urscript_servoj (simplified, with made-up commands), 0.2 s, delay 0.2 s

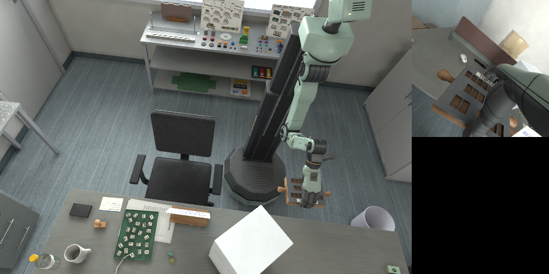R joints -4 9 134 -3 -106 2, 539 41 334, 0 0 -100, 100 0 0, 115, tips 19 -19 144, 28 133 144, 6 132 147, -16 132 143. Torso joints 747. Base. Camera 1035 -483 1500, -55 0 -84, -8 100 5
servoj([-0.0666, 0.1530, 2.3406, -0.0454, -1.8495, 0.0431])
rq_move(0)
set_thumb([0.019, -0.019, 0.144])
set_index([0.028, 0.133, 0.144])
set_middle([0.006, 0.132, 0.147])
set_ring([-0.016, 0.132, 0.143])
set_torso([0.747])
set_base([0.000, 0.000, 0.0000])

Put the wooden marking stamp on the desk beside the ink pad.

servoj([-0.0658, 0.1559, 2.3482, -0.0465, -1.8576, 0.0409])
set_thumb([0.016, 0.005, 0.148])
set_index([0.027, 0.115, 0.149])
set_middle([0.006, 0.116, 0.149])
set_ring([-0.015, 0.125, 0.145])
set_base([-0.036, 0.002, -0.1128])
